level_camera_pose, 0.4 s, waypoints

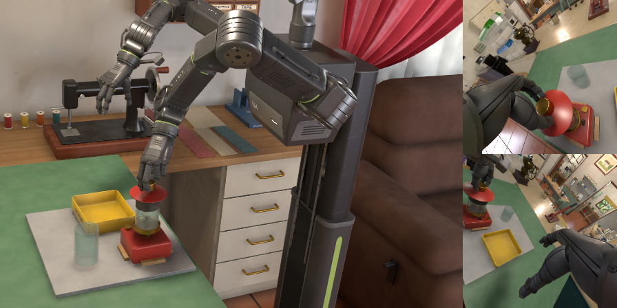R -243 649 1612, 0 100 0, -59 0 -80, 81, tips 13 -11 103, 20 89 104, 5 90 105, -8 34 56, -18 33 50. L -118 728 1347, 1 100 0, 27 0 96, 38, tips 12 -14 105, 21 -65 106, 5 -64 105, -8 -34 51, -18 -34 46. Base. Camera 1793, 5 42 90, 99 -11 0
R439662653500600500441500420081t500500500i500500500m500500500r500500500l500500500 L471682587501600500527500596038t500500500i500500500m500500500r500500500l500500500 B500500500

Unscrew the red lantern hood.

Rr500500499 L470682587501600500595499532037i499500499r500500503l501501504
